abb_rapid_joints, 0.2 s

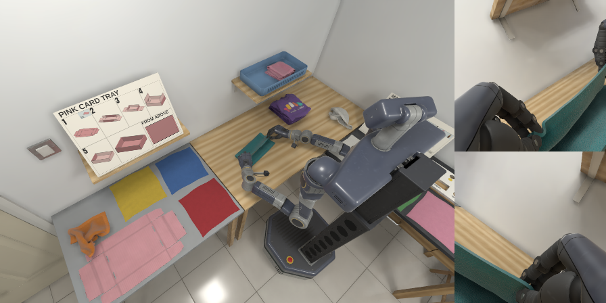R joints 54 20 -85 84 33 -12 -5, 557 -20 63, 47 39 -79, 73 33 59, 0, tips 17 39 125, 23 52 126, 5 49 127, -13 47 122, -28 49 109. L joints -33 -5 56 91 76 -55 -68, 493 195 65, 45 -44 -78, -76 26 -59, 0, tips 15 -44 123, 21 -56 126, 4 -55 124, -13 -50 122, -28 -53 109. Torso joints 582. Base. Camera -76 751 1225, 48 -33 -81, -55 -84 2
T_ROB_R: MoveAbsJ [53.8,20.2,-84.8,84.0,33.2,-12.4,-5.4], vmax, fine, tool0;
T_ROB_R: g_MoveTo 0.0;
T_ROB_R: Set_thumb [16.6,39.0,125.1];
T_ROB_R: Set_index [22.7,51.8,126.0];
T_ROB_R: Set_middle [4.8,49.2,126.9];
T_ROB_R: Set_ring [-12.7,47.1,121.8];
T_ROB_R: Set_little [-27.9,48.8,109.4];
T_ROB_L: MoveAbsJ [-33.3,-4.8,55.6,91.2,76.2,-55.2,-67.8], vmax, fine, tool0;
T_ROB_L: g_MoveTo 0.0;
T_ROB_L: Set_thumb [15.4,-43.9,123.1];
T_ROB_L: Set_index [21.1,-56.0,125.6];
T_ROB_L: Set_middle [3.8,-55.2,124.3];
T_ROB_L: Set_ring [-12.5,-50.2,121.9];
T_ROB_L: Set_little [-27.7,-52.9,109.2];
Set_torso [582.0];
Set_base [0.0,0.0,0.0];

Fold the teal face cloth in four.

T_ROB_R: MoveAbsJ [58.5,21.4,-92.2,82.3,37.1,-6.2,-8.5], vmax, fine, tool0;
T_ROB_R: Set_thumb [17.4,59.9,116.9];
T_ROB_R: Set_index [20.3,39.1,120.9];
T_ROB_R: Set_middle [5.0,41.4,122.8];
T_ROB_R: Set_ring [-12.6,47.3,121.8];
T_ROB_R: Set_little [-27.8,48.8,109.4];
T_ROB_L: MoveAbsJ [-33.5,-8.5,52.9,89.5,83.9,-51.4,-75.3], vmax, fine, tool0;
T_ROB_L: Set_thumb [16.6,-57.2,117.4];
T_ROB_L: Set_index [20.3,-46.2,122.3];
T_ROB_L: Set_middle [4.1,-52.2,123.0];
T_ROB_L: Set_ring [-12.5,-50.7,121.9];
T_ROB_L: Set_little [-27.6,-52.9,109.2];
Set_base [-0.1,0.0,0.0];
